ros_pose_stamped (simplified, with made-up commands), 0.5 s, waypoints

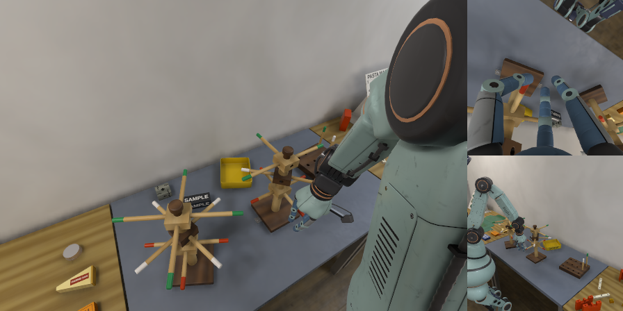R 263 -170 144, 13 13 -98, 3 99 13, 28, tips 0 -30 145, 14 13 156, -15 8 156. Base. Head -29 42. Camera 43 170 730, 65 -35 -67, -48 -88 0
pose: {position: {x: 0.2627, y: -0.1695, z: 0.1445}, orientation: {x: 0.019, y: 0.996, z: 0.066, w: 0.063}}
gripper: {position: 0.0284}
thumb: {thumb_x: 0.0000, thumb_y: -0.0303, thumb_z: 0.1451}
index: {index_x: 0.0143, index_y: 0.0132, index_z: 0.1558}
middle: {middle_x: -0.0146, middle_y: 0.0084, middle_z: 0.1559}
base: {forward: 0.0000, left: 0.0000, turn_left: 0.000}
head: {pan: -0.499, tilt: 0.738}

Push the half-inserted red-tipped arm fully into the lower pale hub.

pose: {position: {x: 0.2823, y: -0.1714, z: 0.1461}, orientation: {x: 0.010, y: 0.996, z: 0.064, w: 0.066}}
gripper: {position: 0.0279}
thumb: {thumb_x: 0.0000, thumb_y: -0.0306, thumb_z: 0.1455}
index: {index_x: 0.0142, index_y: 0.0127, index_z: 0.1562}
middle: {middle_x: -0.0146, middle_y: 0.0082, middle_z: 0.1557}
head: {pan: -0.496, tilt: 0.738}
